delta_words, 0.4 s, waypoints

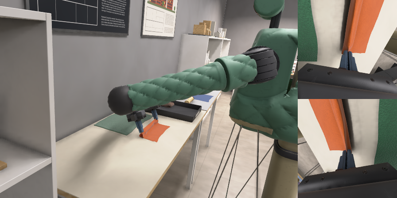R 99 577 1521, 38 91 -18, -83 42 37, 2. L 1 577 1288, 38 91 -16, 83 -42 -37, 2. Base. Camera 618, 2 28 96, 100 -8 0

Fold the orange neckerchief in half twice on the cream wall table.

R left 20 down 18 away 8 tipnear 1 tipright 3 open 1 L left 21 down 19 away 9 tipnear 2 tipright 3 open 1 B500500500
